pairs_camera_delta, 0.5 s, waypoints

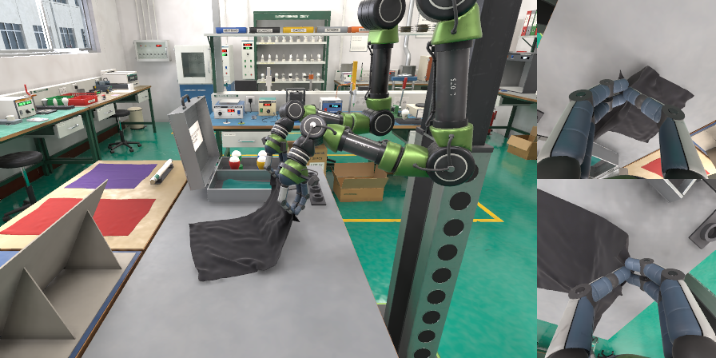R 29 -15 1191, 1 92 38, 78 -25 58, 0, tips 0 -3 140, 12 7 144, -12 6 143. L 70 89 939, 0 93 38, -79 23 -57, 0, tips 0 4 141, 12 -6 144, -12 -7 145. Base. Camera 634, -1 -92 -39

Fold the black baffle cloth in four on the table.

R: position x=+93 y=+87 z=+53 rotation rx=+0.0 ry=-3.2 rz=-1.4 thumb thumb_x=+0 thumb_y=+17 thumb_z=-10 index index_x=+0 index_y=-16 index_z=-8 middle middle_x=+0 middle_y=-14 middle_z=-7 | L: position x=+92 y=+89 z=+49 rotation rx=+0.3 ry=-1.1 rz=-0.5 thumb thumb_x=+0 thumb_y=-18 thumb_z=-11 index index_x=+0 index_y=+16 index_z=-8 middle middle_x=+0 middle_y=+17 middle_z=-8 | base forward=+0 left=+0 turn_left=+0.0
